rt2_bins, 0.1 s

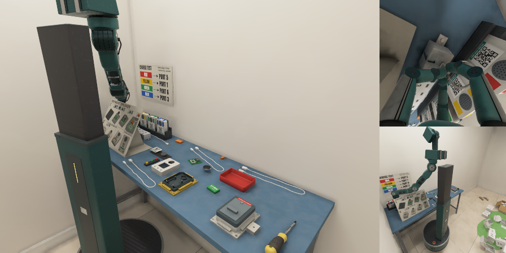R 467 304 888, 39 -11 -91, 88 -24 41, 4, tips 0 -1 143, 13 8 151, -13 7 151. Base. Camera -645 -877 1404, 81 48 -33, 50 -86 0

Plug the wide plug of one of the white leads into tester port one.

0 128 128 128 128 128 128 218 128 128 128 128 128 128 128 128 127 128 128 128
